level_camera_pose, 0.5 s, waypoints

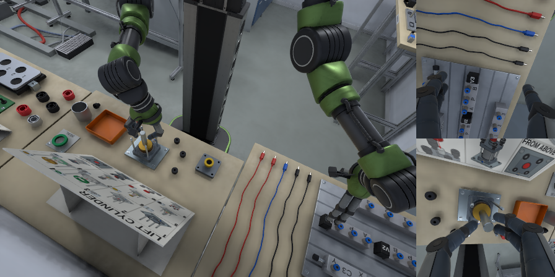R -147 604 416, -19 98 4, -96 -20 21, 27, tips 0 -23 145, 12 22 146, -12 21 147. L 435 586 225, 0 100 0, 36 0 93, 126, tips 0 75 145, 12 -74 147, -12 -74 147. Base. Camera 726, 9 82 56, 99 -10 0
R463651354481598504404480521027t500500500i500500500m500500500 L609647306500600500536500593126t500500500i500500500m500500500 B500500500

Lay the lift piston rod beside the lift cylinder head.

R463651353494598519474480594027i500500501m500501500
